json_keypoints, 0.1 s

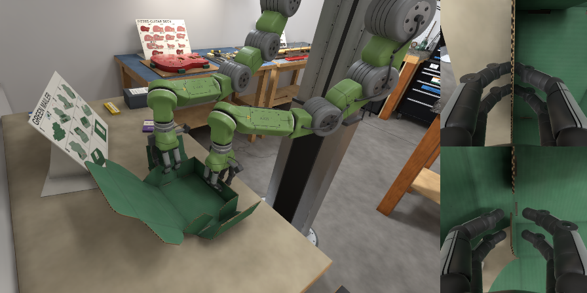R 587 -112 80, -1 0 -100, -5 100 0, 24, tips 18 -20 146, 18 20 146, -18 19 147, -18 -20 146. L 466 28 48, -4 0 -100, 100 5 -4, 0, tips 18 4 146, 18 -8 145, -18 -7 145, -18 5 145. Base. Camera 869 490 611, -54 -63 -56, -80 59 9
{"right": {"points": [588.4, -111.2, 199.6, 588.0, -133.6, 79.7, 585.7, -89.5, 79.6], "thumb": [18.2, -20.2, 146.5], "index": [18.4, 20.0, 146.5], "middle": [-18.4, 19.5, 146.6], "ring": [-18.4, -19.6, 146.5]}, "left": {"points": [469.8, 28.0, 167.9, 475.5, 28.7, 47.6, 455.5, 27.7, 48.3], "thumb": [18.3, 4.2, 146.0], "index": [18.4, -7.5, 145.1], "middle": [-18.4, -7.2, 145.2], "ring": [-18.4, 4.7, 144.7]}, "base": [0.0, 0.0, 0.000]}

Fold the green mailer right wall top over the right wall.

{"right": {"points": [589.6, -111.3, 192.9, 590.0, -133.6, 73.0, 587.6, -89.6, 72.9], "thumb": [18.2, -20.1, 146.2], "index": [18.4, 20.0, 146.8], "middle": [-18.4, 19.6, 146.7], "ring": [-18.4, -20.2, 147.1]}, "left": {"points": [468.6, 28.5, 162.3, 473.8, 29.4, 42.0, 453.9, 28.3, 42.7], "thumb": [18.1, -25.5, 126.4], "index": [18.9, 36.2, 108.1], "middle": [-18.4, 34.0, 113.6], "ring": [-18.4, -32.4, 118.4]}, "base": [0.0, -0.1, 0.000]}
